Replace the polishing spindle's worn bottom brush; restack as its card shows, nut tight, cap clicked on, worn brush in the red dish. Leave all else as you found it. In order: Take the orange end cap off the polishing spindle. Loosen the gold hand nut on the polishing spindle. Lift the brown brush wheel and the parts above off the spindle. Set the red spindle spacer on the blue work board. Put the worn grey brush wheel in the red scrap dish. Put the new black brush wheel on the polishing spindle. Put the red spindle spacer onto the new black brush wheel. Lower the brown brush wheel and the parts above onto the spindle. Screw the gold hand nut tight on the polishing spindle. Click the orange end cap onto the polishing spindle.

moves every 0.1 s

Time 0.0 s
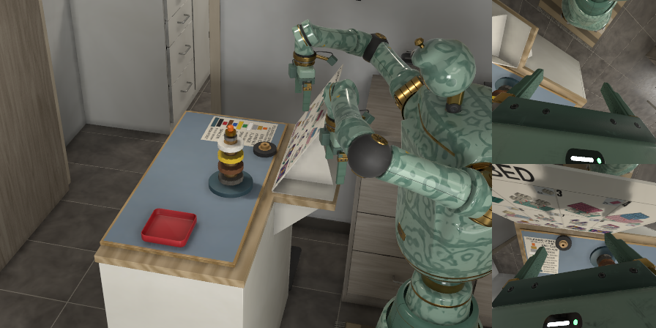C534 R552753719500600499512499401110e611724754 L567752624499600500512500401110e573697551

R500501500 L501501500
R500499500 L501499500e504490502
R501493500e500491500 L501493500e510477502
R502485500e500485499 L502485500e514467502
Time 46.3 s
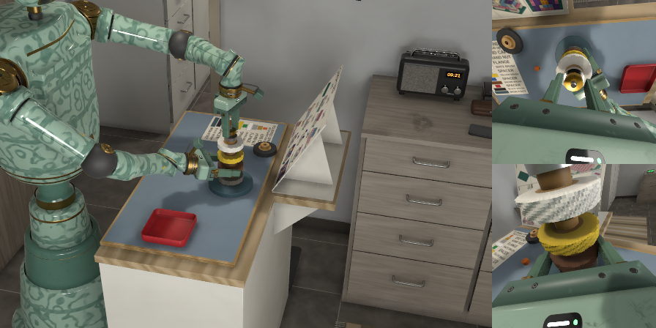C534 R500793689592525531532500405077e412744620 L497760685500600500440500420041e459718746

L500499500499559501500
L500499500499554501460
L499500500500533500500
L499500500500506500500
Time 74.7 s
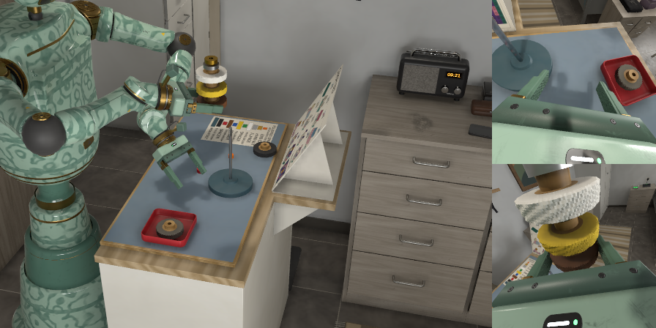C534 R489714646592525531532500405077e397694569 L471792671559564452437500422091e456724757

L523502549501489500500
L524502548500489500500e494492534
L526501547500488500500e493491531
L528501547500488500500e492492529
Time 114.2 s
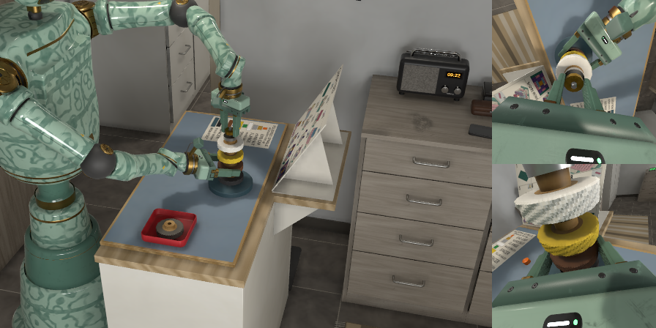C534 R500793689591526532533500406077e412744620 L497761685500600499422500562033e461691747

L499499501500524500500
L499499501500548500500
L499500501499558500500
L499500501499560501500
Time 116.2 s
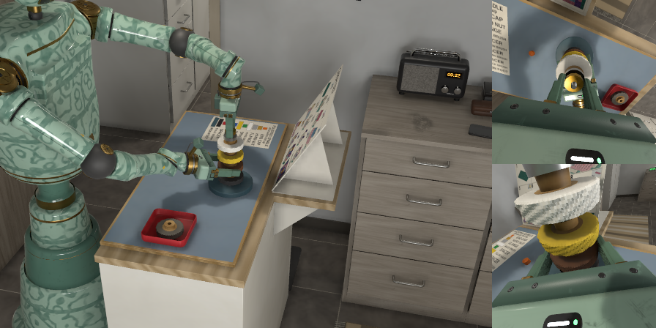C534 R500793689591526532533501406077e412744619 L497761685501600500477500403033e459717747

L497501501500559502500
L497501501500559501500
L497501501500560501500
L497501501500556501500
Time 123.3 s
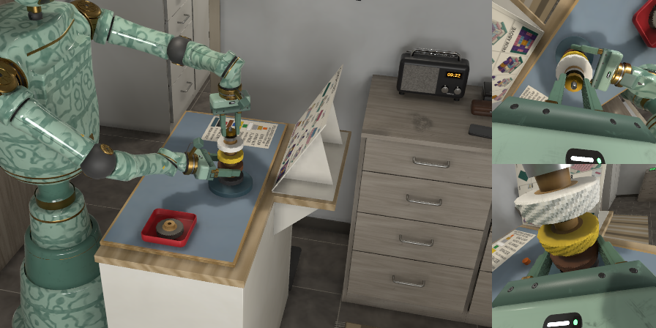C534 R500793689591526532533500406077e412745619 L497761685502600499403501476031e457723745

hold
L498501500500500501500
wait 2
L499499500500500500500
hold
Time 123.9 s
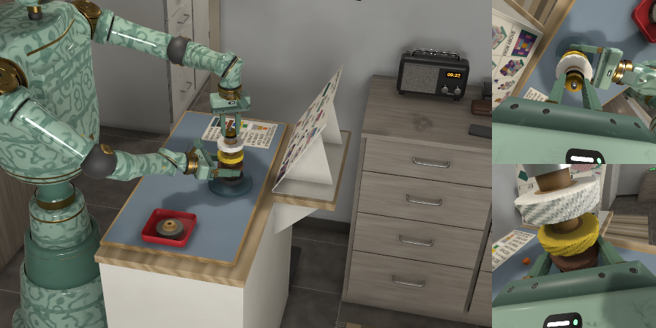C534 R500793689591526532533500406077e412745619 L497761685502600500402502478031e457723745

hold
hold
L499499500500500500500
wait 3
L499500500500499500510
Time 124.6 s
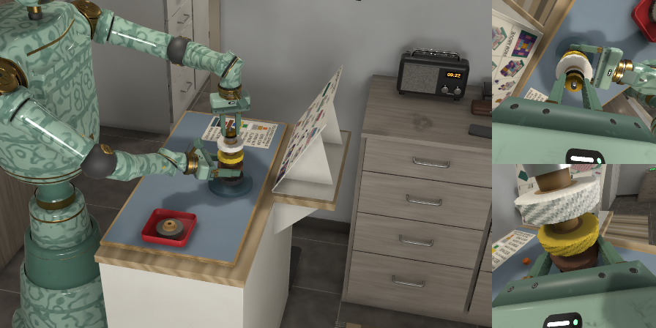C534 R500793689591526532533500406077e412745619 L497761685502600500402502479033e457723745

L499500500500498501500
L499501501501493501500
L500500500501473500500
L500500500500453500500
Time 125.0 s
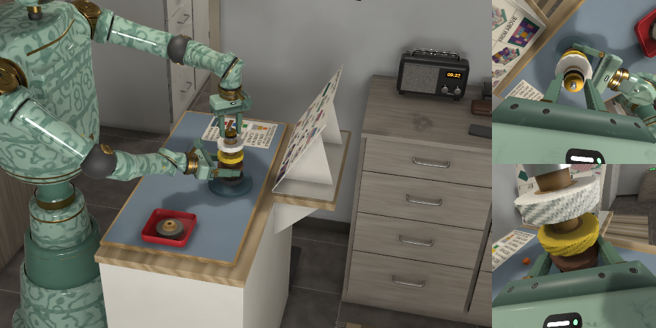C534 R500793689591526532533500406077e412745619 L497762685501600500412501452041e458722745

L500499500500444500500
L500499500500442499500
L500499500501441499500
L499499500501441500500
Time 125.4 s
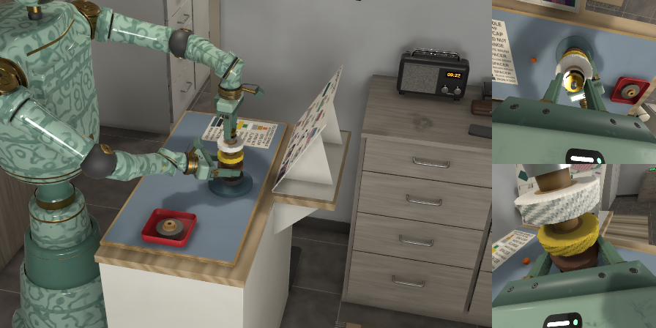C534 R500793689591526532533500406077e412745619 L497762685500600501481501402041e459717746

L500499500500441500500
L500500501500441499500
L500499501500442499500
L500499500500442499500
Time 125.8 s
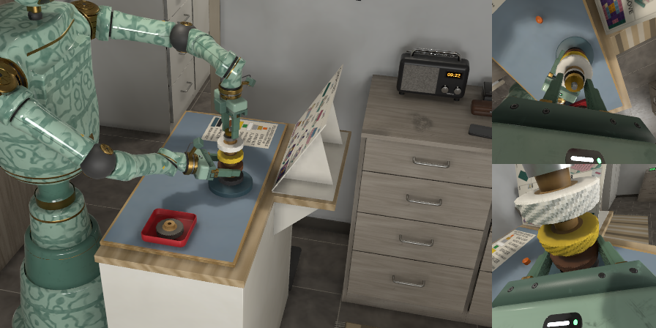C534 R500793689591526532533500406077e412745619 L497761686500600500564500423041e460712748

L499499499501441500500
L499499499501441500500
L500500500500442500500
L500500501500442499500
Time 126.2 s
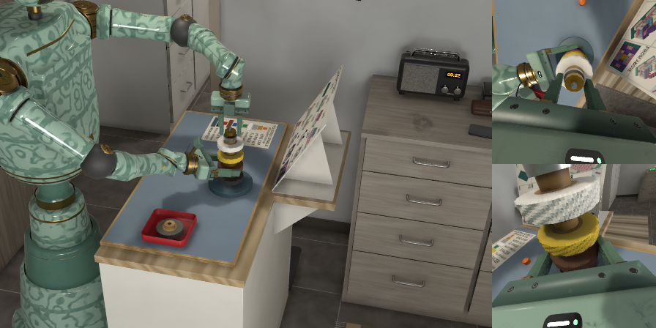C534 R500793689591526532533500406077e412745619 L497762685500600500599500512041e461706748

L500499500500442499500
L500499500500442500500
L500499500500442500500
L500500500500441500500
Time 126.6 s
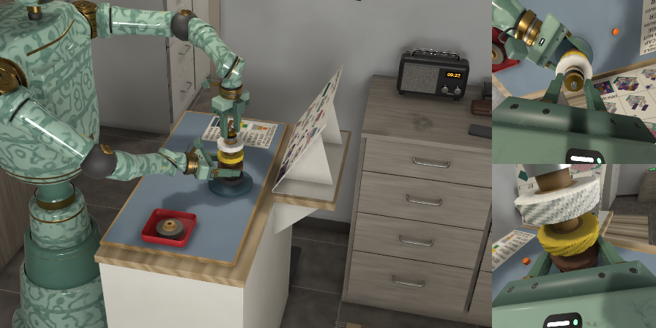C534 R500793689591526532533500406077e412745619 L497761685500600499562501578041e461703748

L500500500501441500500
L499499500501442500500
L499499500500442499500
L500499500500442499500
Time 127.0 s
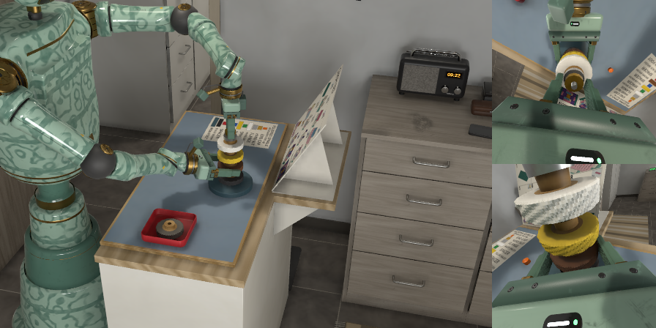C534 R500793689591526532533500406077e412745619 L497762685500600500479500598041e461698748

L500499500500441500500
L500500500500446500460
L500500500500467500500
hold
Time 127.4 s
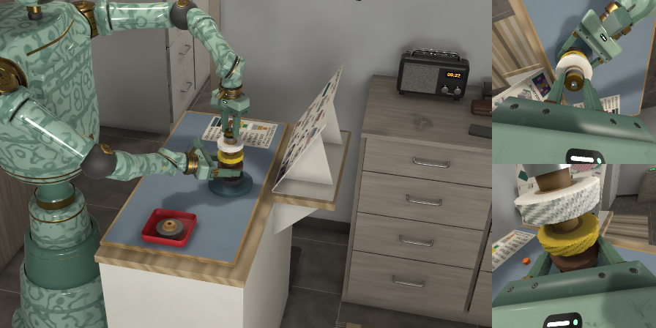C534 R500793689591526532533500406077e412745620 L497761685500600499425500567033e461694747

hold
hold
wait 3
L500500500500522500500
L500500500500544500500
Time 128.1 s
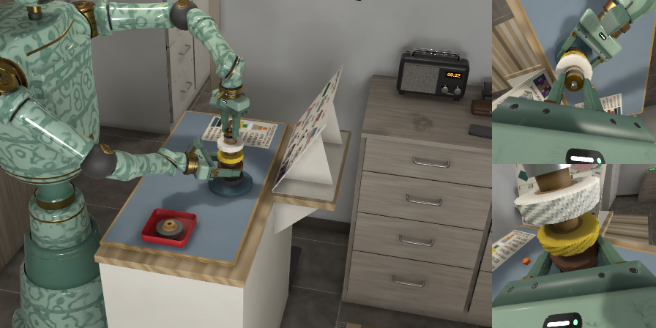C534 R500793689591526532533500406077e412745619 L497761685500600500435500576033e461694747

L500500500500552500500e500508502
L499500500499553500500
L499500500499553501500
L499500500500553501500
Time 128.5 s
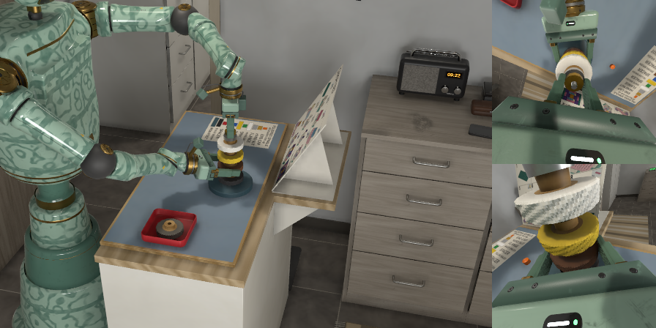C534 R500793689591526532533500406077e412745619 L497762685500600500509500600033e461699748

L499500500499552501500
L499500500499552501500
L499500500500553501500
L499500500499553501500
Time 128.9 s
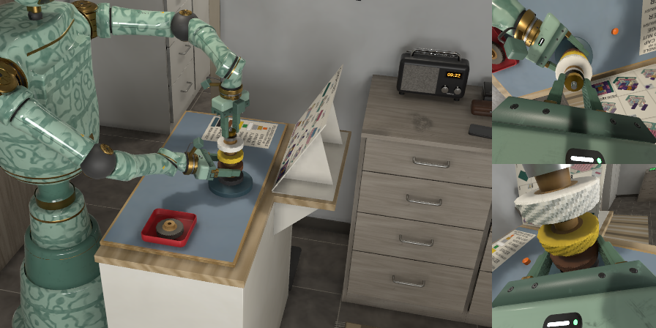C534 R500793689591526532533500406077e412745619 L497762685500600500577500563033e461704748

L499500500499553501500
L499500500500553501500
L499500500500552501500
L499500500500552502500
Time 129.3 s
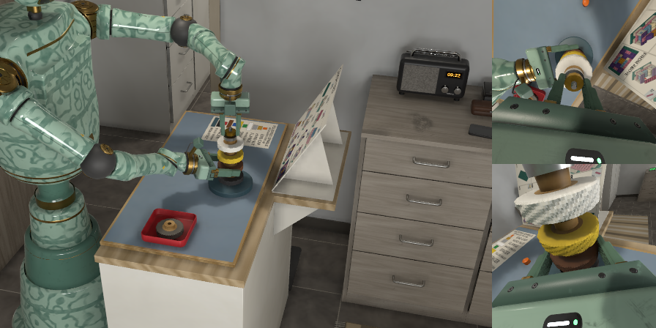C534 R500793689591526532533500406077e412745619 L497762685501600500599499489033e461708748

L499500500500553502500
L499500501500551501500
L500500501500542501500
L500500500500531501500
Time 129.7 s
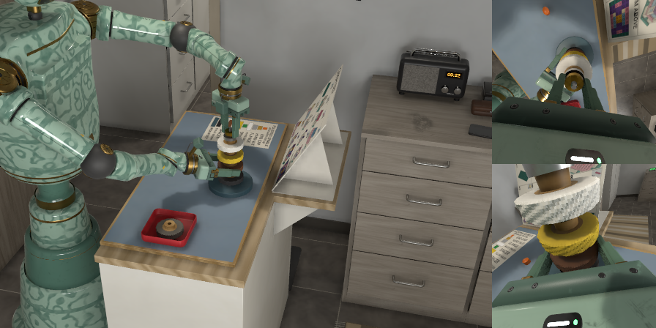C534 R500793689591526532533500406077e412745619 L497762685500600500566500425033e460712748

L500500500500526501500
L500500500500526500500
L500500500500526500500
L500500500500525500500
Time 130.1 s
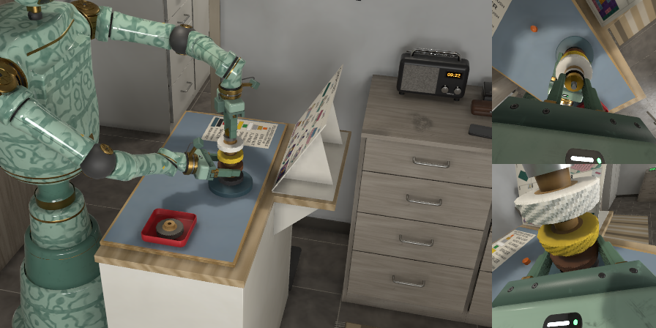C534 R500793689591526532533500406077e412745620 L497762685500600500532500405033e460714747

L500500500500525500500
L500500500500526500500
L500500500500526500500
L500500500500525501500
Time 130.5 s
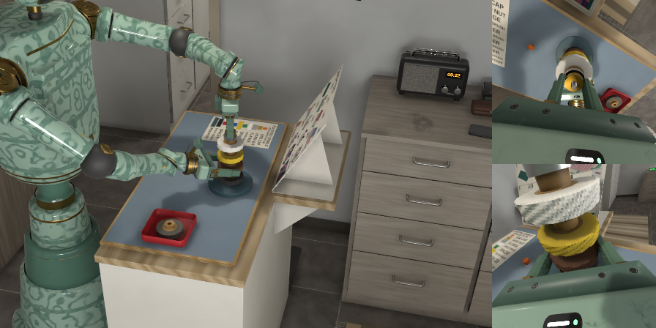C534 R500793689591526532533500406077e412745620 L497762685501600500495500400033e459716747

L500500500500519501500
L499500500500513500500
L499500500500511500500
L500500500500510500500
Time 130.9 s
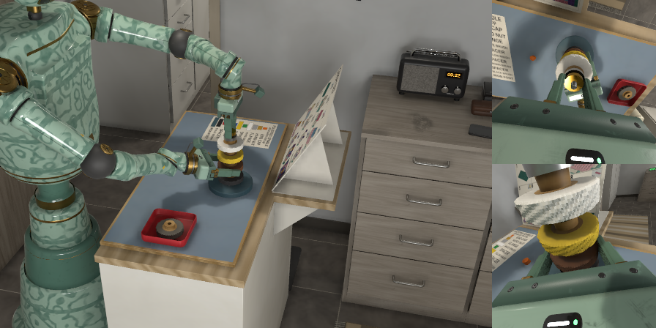C534 R500793689591526532533500406077e412745619 L497762685500600500473500404033e459717746

L500500500500509500500
L499500500500509500500
L499500500500509500500
L500500500500509500500
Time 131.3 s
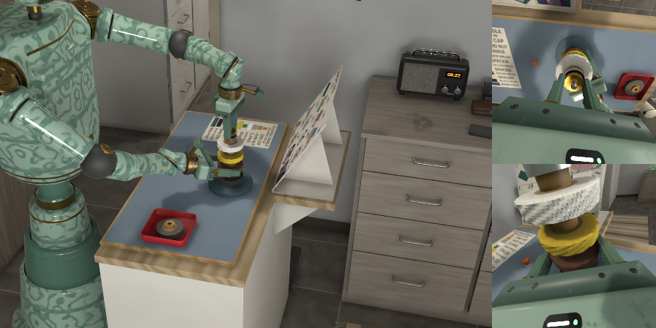C534 R500793689591526532533500406077e412745619 L497762685500600500461500408033e459718746

L500500500500509500500
L500500500500509500500
L499500500500509500500
L499500500500509500500
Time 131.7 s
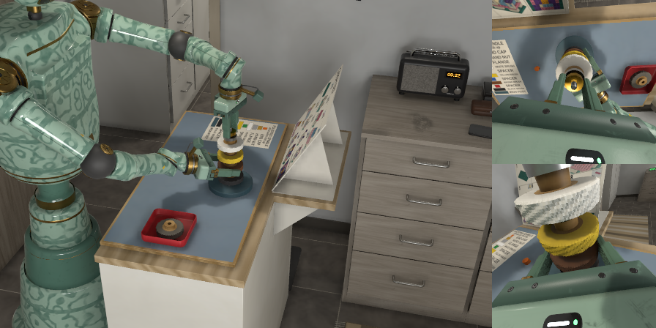C534 R500793689591526532533500406077e412745619 L497762685501600500448501414032e459719746

L500500500500515500500
L500500500500522500500
L500500500500527500500
R500499500500500500500 L500500500500491500500
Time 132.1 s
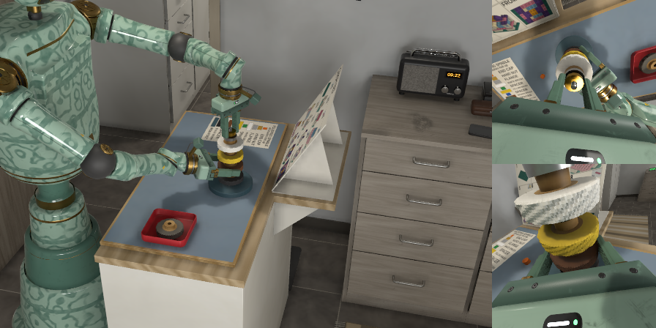C534 R500793689591526532533500406077e412745619 L497762685501600500427501432033e458720746

hold
hold
hold
hold
L500499500500500500515
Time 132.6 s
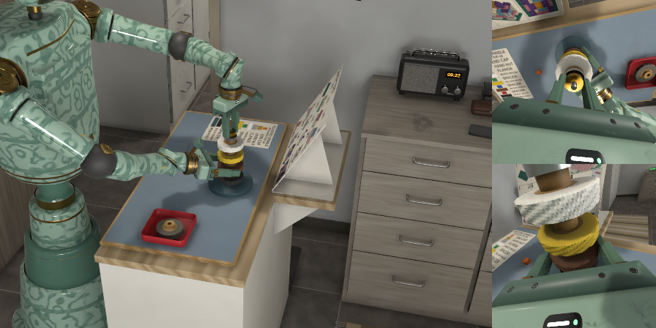C534 R500793689591526532533500406077e412745619 L497762685500600500441500419031e458719746

L500499500500499500500
hold
hold
L499497500
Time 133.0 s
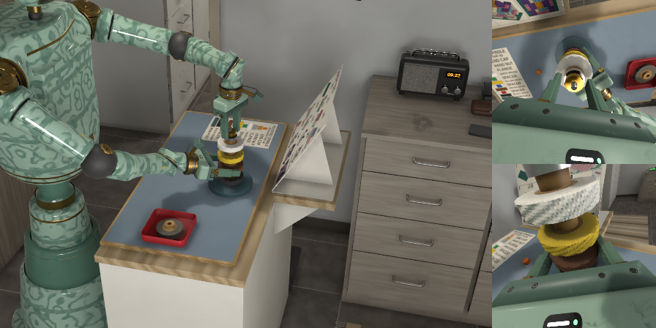C534 R500793689591526532533500406077e412744619 L497762685500600500442500419046e459719746

L499492500
L499479501
L497471505500498500500
L491480520500490500500
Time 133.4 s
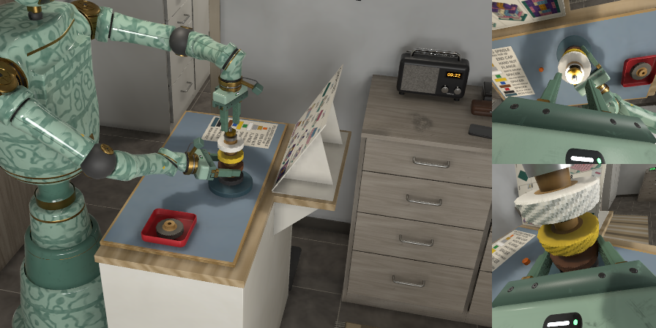C534 R500793689591526532533500406077e412744619 L497754686500600500442500418046e460714747

L485496537500482500497
L486515544500477500500
L491529543500475500500
L497538538500475501500
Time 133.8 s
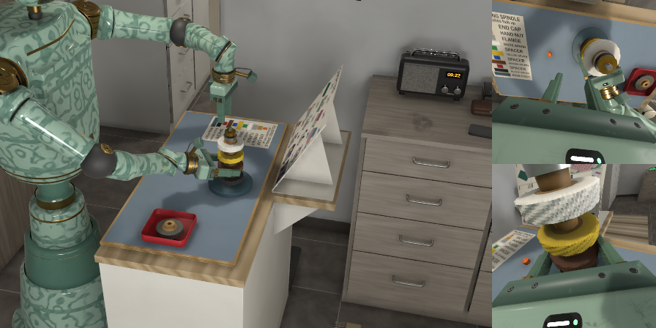C534 R500793689591526532533500406077e412744619 L492759703501600500471500404043e457716766

L501542533501476501497
L503545530501477500500
L505546528500478500500
L507547525500478500500
